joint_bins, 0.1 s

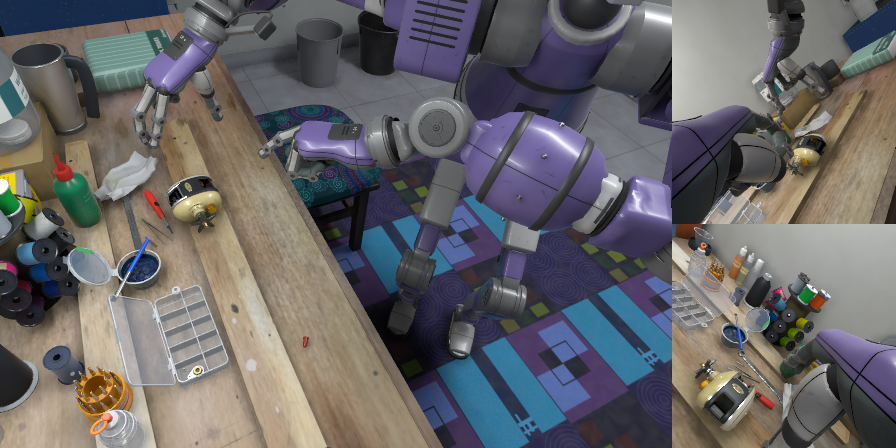R joints -41 58 91 128 69 -68 33, 352 -515 136, 7 -5 -100, 90 -44 9, 96, tips 15 -13 123, 24 104 125, 7 106 125, -10 40 66. L joints 119 -2 -87 101 52 -40 33, 383 -309 126, 10 -40 -91, -10 91 -41, 0, tips 33 -78 94, 29 -110 121, 6 -40 64, -10 -38 59. Torso joints 264. Camera 821 -125 579, -63 -18 -75, -34 94 6

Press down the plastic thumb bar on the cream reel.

128 128 128 128 128 128 128 254 128 128 128 128 128 128 128 128 128 128 128 128 128 128 128 128 128 128 128 0 128 128 128 128 128 128 128 128 128 128 128 128 128
